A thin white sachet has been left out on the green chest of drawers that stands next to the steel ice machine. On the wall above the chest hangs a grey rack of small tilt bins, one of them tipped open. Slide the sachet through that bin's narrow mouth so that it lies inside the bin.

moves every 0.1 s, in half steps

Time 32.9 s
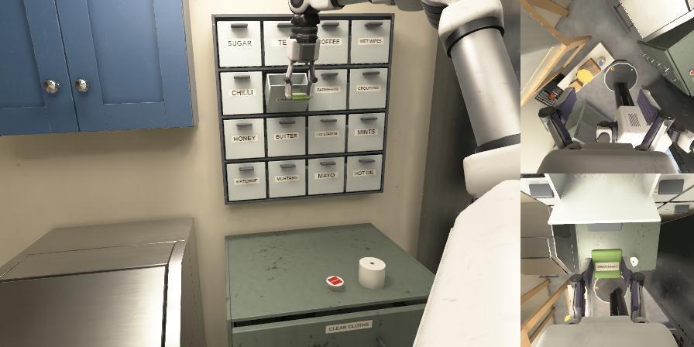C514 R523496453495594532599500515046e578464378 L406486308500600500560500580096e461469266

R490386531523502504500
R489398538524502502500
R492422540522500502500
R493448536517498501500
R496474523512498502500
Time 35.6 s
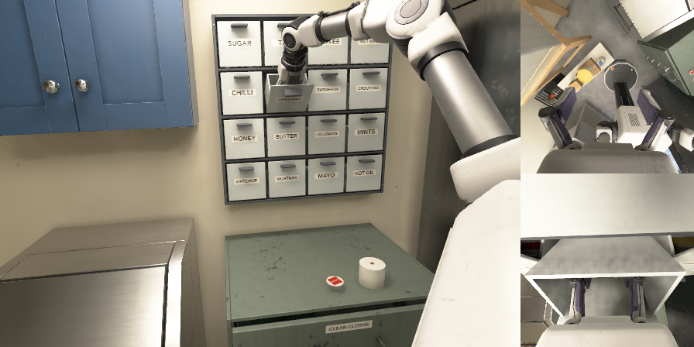C514 R517501493490569571599500514046e571473391 L406486308500600500560500580096e461469266

R501498496500500500512
hold
hold
hold
R501490490
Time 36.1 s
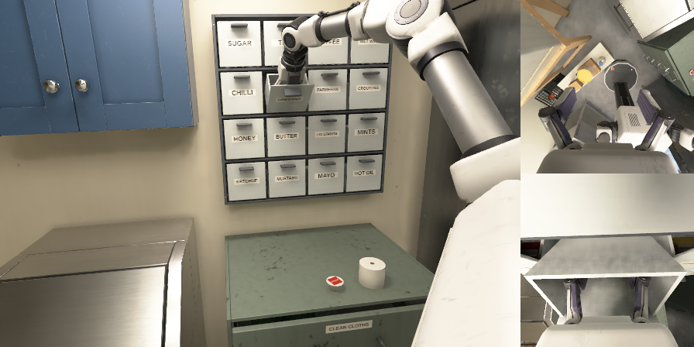C514 R517501493490569571599500514058e571473391 L406486308500600500560500580096e461469266

R502480476497500500500
R505464457496500499500
R509450440493500499500
R512436424488500498500
R512428414483500499500
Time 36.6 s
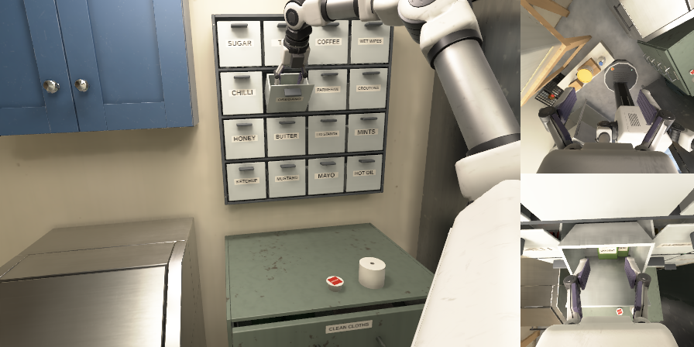C514 R519490480490573567599500514058e574468385 L406486308500600500560500580096e461469266

R513426409477500496538
R509430411470498496500
R507440423470498496500
R505454439474498497500
R505472460483500496500
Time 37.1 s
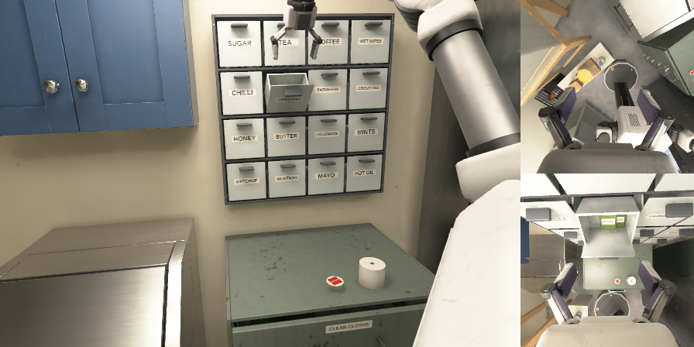C514 R521475462492586550599501516096e569465379 L406486308500600500560500580096e461469266

hold
hold
hold
R501498496
hold
hold
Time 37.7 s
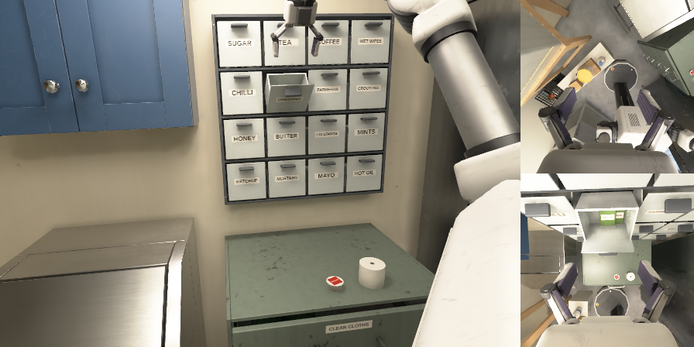C514 R521475461493587548599500515096e567465379 L406486308500600500560500580096e461469266

hold
hold
hold
hold
hold
